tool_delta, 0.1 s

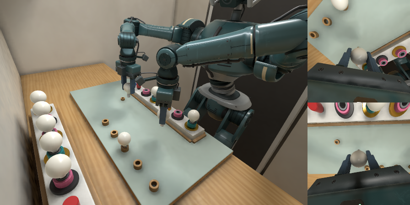R -97 333 653, -1 100 0, 75 1 -66, 44. L 52 332 455, 0 100 0, 19 0 98, 44. Base. Camera 1287, 3 52 85, 100 -5 0

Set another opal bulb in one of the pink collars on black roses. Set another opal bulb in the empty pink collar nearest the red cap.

R544496495499501483497 L484542495500499483497 B500500500
